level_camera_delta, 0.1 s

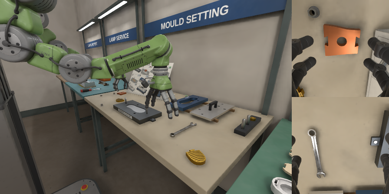R 56 225 558, 0 100 0, -60 0 80, 126, tips 18 -74 147, 18 74 147, -18 74 147, -18 -74 147. L -228 274 1199, 0 100 0, 73 0 68, 79, tips 18 48 147, 18 -47 147, -18 -47 147, -18 47 147. Base. Camera 325, -1 29 96, 100 3 0

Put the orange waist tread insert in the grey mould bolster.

R501501501500500500500i500500500m500500500 L499520503500500499500t500500500i500500500m500500500r500500500 B500500500
